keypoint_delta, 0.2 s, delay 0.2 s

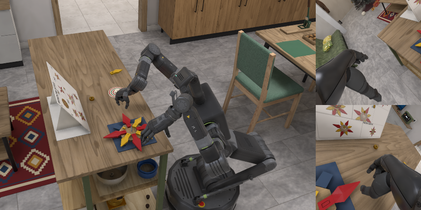R -148 1219 1474, 0 100 -1, -85 0 52, 23, tips 15 20 124, 15 73 125, 7 44 74, -10 40 66, -22 39 59. L 43 1020 1020, 0 100 0, 98 0 21, 96, tips 15 12 123, 21 -106 124, 4 -106 125, -13 -107 122, -28 -104 102. Base. Camera 2103, 3 63 77, 100 -5 0

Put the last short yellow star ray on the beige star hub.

R473506616495501500506501501t500500500i500501500m500500500r500500499l500500500 L499500500t500500500i500500500m500500500 B500500500
